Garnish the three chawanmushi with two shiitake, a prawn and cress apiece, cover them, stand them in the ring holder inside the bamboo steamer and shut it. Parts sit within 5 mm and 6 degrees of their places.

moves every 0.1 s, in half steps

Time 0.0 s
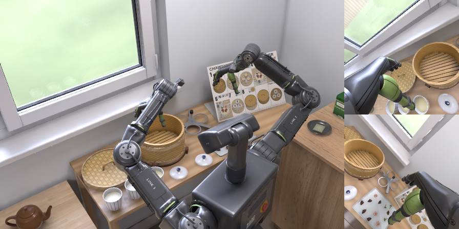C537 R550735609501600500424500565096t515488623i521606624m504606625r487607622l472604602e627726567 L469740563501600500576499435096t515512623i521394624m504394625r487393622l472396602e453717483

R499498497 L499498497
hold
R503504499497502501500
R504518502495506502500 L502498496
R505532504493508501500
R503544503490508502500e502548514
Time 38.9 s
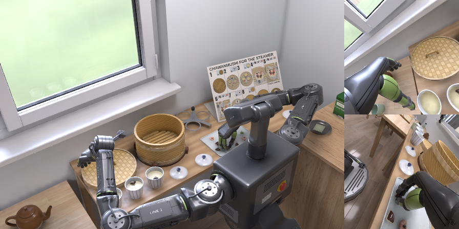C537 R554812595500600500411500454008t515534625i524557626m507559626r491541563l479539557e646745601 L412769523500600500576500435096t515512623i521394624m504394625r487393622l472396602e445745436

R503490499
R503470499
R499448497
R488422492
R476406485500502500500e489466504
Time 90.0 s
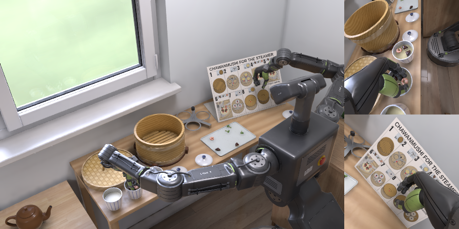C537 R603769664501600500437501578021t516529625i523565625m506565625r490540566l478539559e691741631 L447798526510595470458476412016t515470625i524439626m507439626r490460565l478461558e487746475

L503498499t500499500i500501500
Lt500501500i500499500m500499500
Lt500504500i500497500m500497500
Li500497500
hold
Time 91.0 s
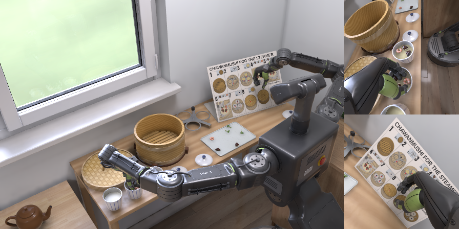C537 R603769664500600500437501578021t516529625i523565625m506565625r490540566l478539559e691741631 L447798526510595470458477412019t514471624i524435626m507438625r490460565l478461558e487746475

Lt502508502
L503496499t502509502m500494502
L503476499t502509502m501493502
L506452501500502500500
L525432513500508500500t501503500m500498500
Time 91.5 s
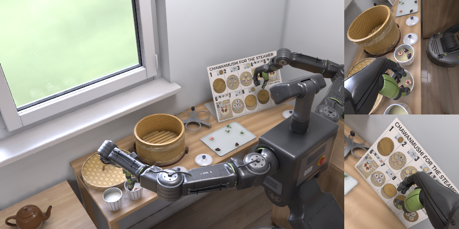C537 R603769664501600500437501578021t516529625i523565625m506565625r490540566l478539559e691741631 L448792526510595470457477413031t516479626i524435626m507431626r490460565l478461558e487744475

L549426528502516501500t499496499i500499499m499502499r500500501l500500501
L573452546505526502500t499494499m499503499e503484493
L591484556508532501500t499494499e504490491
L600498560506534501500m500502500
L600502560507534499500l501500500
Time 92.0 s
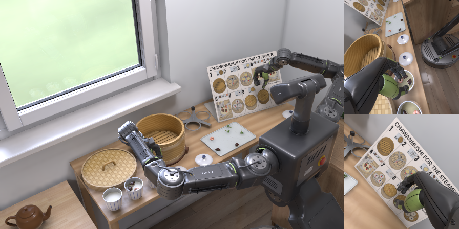C537 R603769664500600500437501578021t516529625i523565625m506565625r490540566l478539559e691741631 L470784540500596473435480427024t515473625i524434625m506434625r490460566l478461559e488741474

L602502561510536498500
L600502560510536498500
L599502562508534497500e493488541
L599504562508534497500
L600502560508534497500
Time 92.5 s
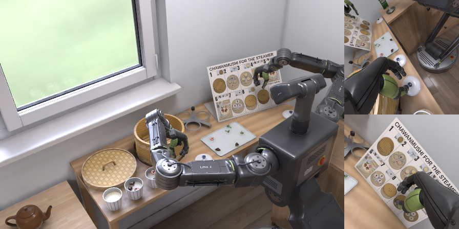C537 R603769664500600500437501578021t516529625i523565625m506565625r490540566l478539559e691741631 L497785558494598482414485451023t515472624i524434625m506435626r490460566l479461559e486740483

L600502560508534497500
L598502560509534495500e498492573
L597502561509536495500e501490580
L596502559507536494500e506494588
L596502559507534494500e512498591
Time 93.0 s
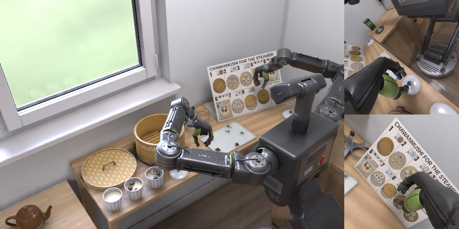C537 R603769664500600500437501578021t516529625i523565625m506565625r490540566l478539559e691741631 L524786576493599490402491482023t515472624i524434625m506435626r490460566l479461559e486738505

L596502559507534494500e520498597
L596502561507534494500e527502600
L596502561507534494500e535504602
L596502559505534494500e544508601
L595510558506534492500e553512601
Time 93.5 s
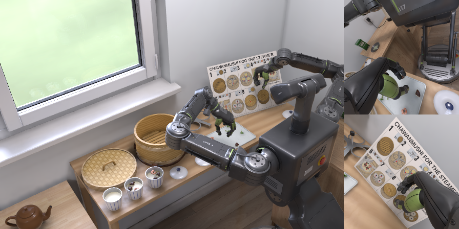C537 R603769664500600500437501578021t516529625i523565625m506565625r490540566l478539559e691741631 L551787594496600497401497515023t515472624i524434625m506435626r490460566l479461559e495738533

L589522555505534494500
L573548546504528495500
L555570534504520495500
L529570518502510496500e525540531
L511554505501504498500
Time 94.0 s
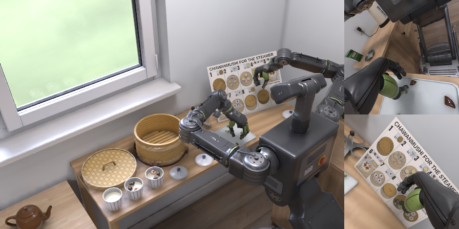C537 R603769664500600500437500578021t516529625i523565625m506565625r490540566l478539559e691741631 L566802604500600499406500534023t515472624i524434625m506435626r490460566l479461559e507748552

L503528499
hold
L499498497
hold
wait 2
L498498495
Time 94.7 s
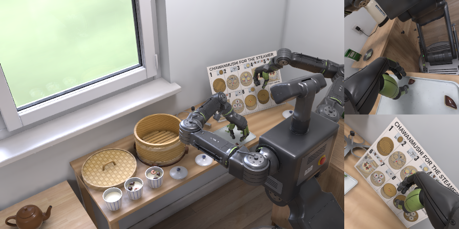C537 R603769664500600500437501578021t516529625i523565625m506565625r490540566l478539559e691741631 L567805604500600500406500534023t515472624i524434625m506435626r490460566l479461559e508750552

hold
hold
L499498497
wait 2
L499508488502494501500
L497520481502490501500
L497524483
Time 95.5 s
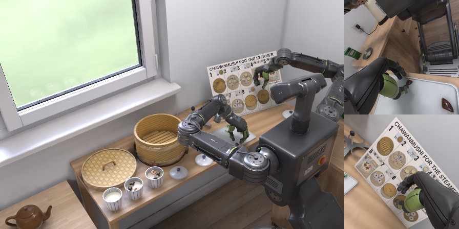C537 R603769664500600500437501578021t516529625i523565625m506565625r490540566l478539559e691741631 L566807602500600500405500530023t515472624i524434625m506435626r490460566l479461559e506751550

L500520491501498498500
L500510496
L499502497
hold
L501498498t500495500i499505501m500506500
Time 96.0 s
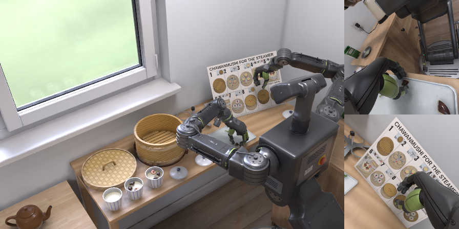C537 R603769664500600500437501578021t516529625i523565625m506565625r490540566l478539559e691741631 L566810601500600500404500530023t515472624i524434625m506435626r490460566l479461559e505753549

Li499509501
Lt500495500i500505500m500506500
Lt500495500i500505500m500504500
Lt500499499i500503499m500501499
Lt500498499m500502499r500500499l500500499
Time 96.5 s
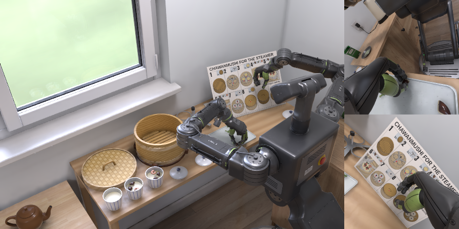C537 R603769664500600500437501578021t516529625i523565625m506565625r490540566l478539559e691741631 L566810601501600500404500530008t515466624i524443625m506442625r490460566l479461559e505753549

L498498499t500498499r499500500l500500501
L494498504t500497500m500502500r500500499l500500499
L491498511r500500498l500500499
L489498515i500501500l500500498
L489498515
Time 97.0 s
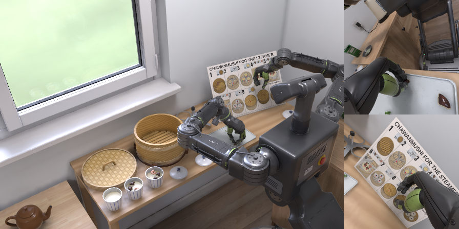C537 R603769664500600500437500578021t516529625i523565625m506565625r490540566l478539559e691741631 L564810604501600500404501530004t516463624i524444625m506444625r490460564l479461558e506753550

Lt499502500i500498500m500498500
Lt499506500i500493500m500494500r500500501l500500501
L499498497t499508500i500491500m500491500r500500502l500500502
hold
Lr500500502
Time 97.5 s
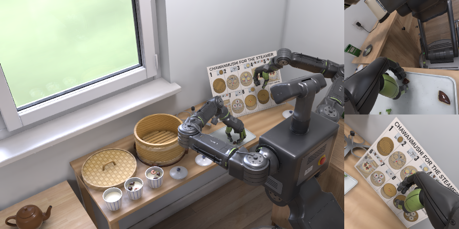C537 R603769664500600500437501578021t516529625i523565625m506565625r490540566l478539559e691741631 L563810605501600500404500530020t514471624i524436625m506435625r490460565l478461559e506753550

Li500498500r500500501
hold
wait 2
L501506494499518502500t500498500i500503500m500503500e515500516
L503514493499534502500t501498500i500500501m500501500r500500499l501500499
L502510495500524500500t500497500i500503500m500504500r499500500l501500500
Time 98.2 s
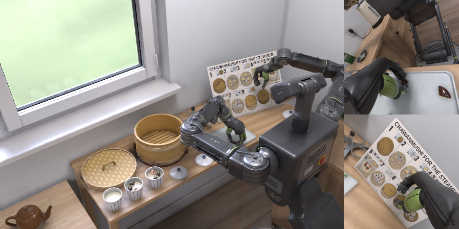C537 R603769664500600500437500578021t516529625i523565625m506565625r490540566l478539559e691740631 L564812604500600500410500544019t515470624i523437625m506436625r490460566l479461559e509754553

Lt500497500i500504500m500504500r499500500
Li500504500m500504500r500500501
Lt500496500i500504500m500505500
Li500504500m500504500
Lt500496500i500505500m500505500
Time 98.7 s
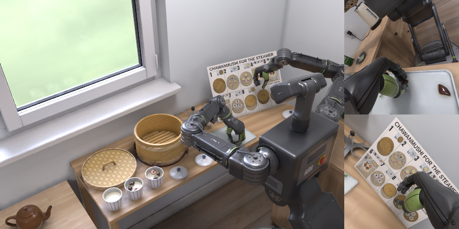C537 R603769664500600500437501578021t516529625i523565625m506565625r490540566l478539559e691740631 L564812604500600500410500545011t515468624i524442625m507442625r490460566l479461559e509754553

Lt501500500i500505500m500499500
Lt500499500i500502500m500501500
L500504496500500500500t500496499i500500499m500502499r500500498l500500499
Ll500500498
Lt500495499r500500497
Li500501500r500499498
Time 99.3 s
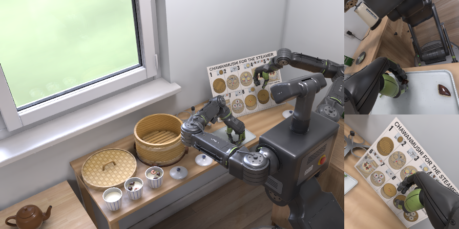C537 R603769664500600500437501578021t516529625i523565625m506565625r490540566l478539559e691740631 L564812604500600500411500545010t515468625i524443625m507443625r490460564l479461558e509754553

L501500498
L501498498
L500496496
L500490496
L499470497
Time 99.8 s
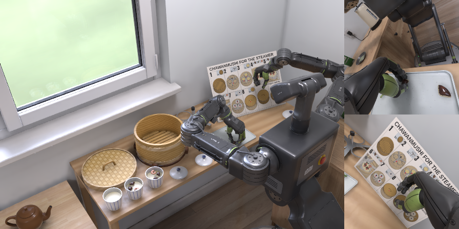C537 R603769664500600500437501578021t516529625i523565625m506565625r490540566l478539559e691741631 L564810604500600500411500545010t515467625i524443625m507443626r490459563l479461557e509754553

Re500502500 L497448497e498468499
L487422490500494500500e488454488
L473404481500488500500e476446471
L449412466500478500500
L427432452500468500500
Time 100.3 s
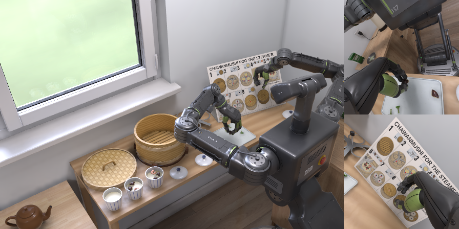C537 R603769664500600500437500578021t516529625i523565625m506565625r490540566l478539559e691741631 L555789599500600500406499533010t515467624i524443625m507443626r490459563l479461557e503742546

L412460443500460500500e435480401
L404482439500456500500e440488390
L401494438498456499500e449500385
L401498438498456499500e460506385
L403498439500456500500e470506386
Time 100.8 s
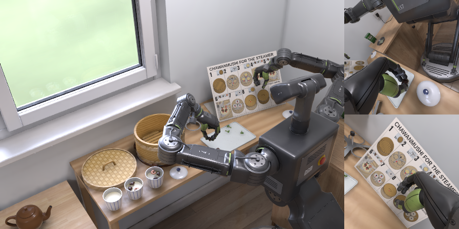C537 R603769664500600500437500578021t516529625i523565625m506565625r490540566l478539559e691741631 L529785583500600500400500491010t515467624i524443625m507443626r490459563l479461557e488740515

L403498439500456500500e481506386
L401500438500454500500e490508390
L402500436500456500500e498508396
L402498436499456502500
L401498438499456502500
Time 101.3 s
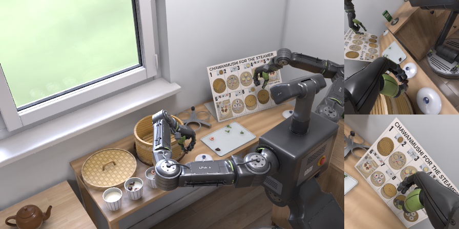C537 R603769664500600500437500578021t516529625i523565625m506565625r490540566l478539559e691741631 L501786565500600500413500450010t515467624i524443625m507443626r490459563l479461557e485742485

L400498440500456500500
L403500439500456500500
L403500439499454502500
L403498439499456502500
L403498439500456500500
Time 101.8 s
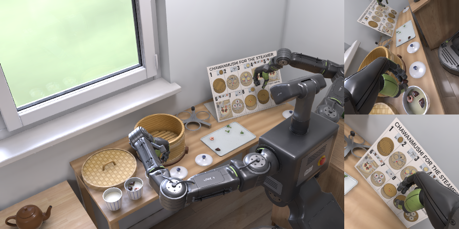C537 R603769664500600500437500578021t516529625i523565625m506565625r490540566l478539559e691741631 L473786548500600500442500419009t515467624i524443625m507443626r490459563l479461557e490747467

L403498439500456500500e516500465
L403498439499456502500
L402498440499456502500
L402500440500456500500
L403498439500454500500
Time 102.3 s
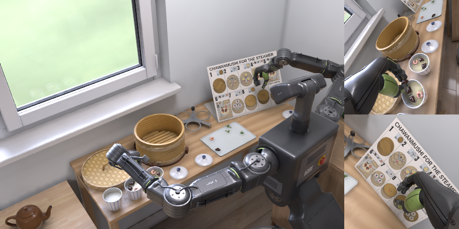C537 R603769664500600500437500578021t516529625i523565625m506565625r490540566l478539559e691741631 L446786531501600500481501402009t515467624i524443625m507443626r490459563l479461557e493747460

L403498439499454502500
L404500441499456502500
L405502444499458502500
L412508447499460502500
L441522465499472502500e494494519
